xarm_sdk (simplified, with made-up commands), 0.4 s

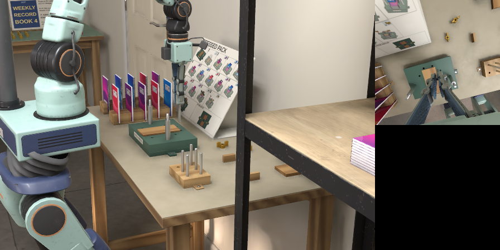R 435 71 158, 0 -1 -100, -13 -99 1, 6. Camera -421 -1491 662, 47 82 -32, 87 -49 0
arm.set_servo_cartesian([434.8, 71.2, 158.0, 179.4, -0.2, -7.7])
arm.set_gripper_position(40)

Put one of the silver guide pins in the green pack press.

arm.set_servo_cartesian([454.6, 129.4, 135.9, 179.8, -0.4, -7.7])
arm.set_gripper_position(0)
